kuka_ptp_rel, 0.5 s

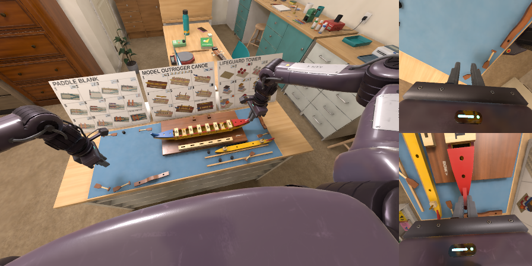R joints 101 52 -126 79 -64 12 -152, 525 -387 111, 0 0 -100, 100 -1 0, 7. L joints 108 69 -127 109 -69 0 -113, 416 349 127, 0 0 -100, -87 -49 0, 24. Torso joints 786. Base. Camera 125 -14 684, 53 -11 -84, -20 -98 0

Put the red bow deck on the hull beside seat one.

R: PTP_REL {A1 -1.08, A2 -0.41, A3 -0.08, A4 -0.81, A5 0.88, A6 0.04, A7 -0.05}
R: GRIP(45.8)
L: PTP_REL {A1 -0.03, A2 -0.09, A3 0.01, A4 -0.08, A5 0.01, A6 0.04, A7 0.02}
